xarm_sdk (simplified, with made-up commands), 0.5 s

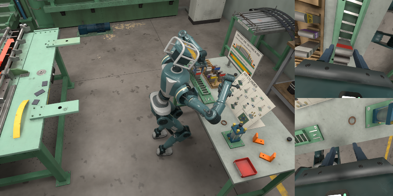R 291 -321 1091, -1 0 -100, 0 -100 0, 54. L 325 154 972, 0 0 -100, -100 0 0, 61. Base. Camera -487 -1217 2229, 14 67 -73, 98 -22 -1
right.set_servo_cartesian([290.6, -321.5, 1091.1, 179.8, 0.4, 0.0])
right.set_gripper_position(419)
left.set_servo_cartesian([324.6, 154.3, 971.6, -179.8, 0.0, -90.0])
left.set_gripper_position(470)
base.move(0.0, 0.0, 0.0)

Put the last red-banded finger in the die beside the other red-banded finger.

right.set_servo_cartesian([290.5, -321.5, 1091.4, 179.8, 0.4, 0.0])
left.set_servo_cartesian([366.0, 143.6, 1013.1, -179.8, 0.1, -89.9])
left.set_gripper_position(493)
base.move(-0.1, 0.2, 0.0)
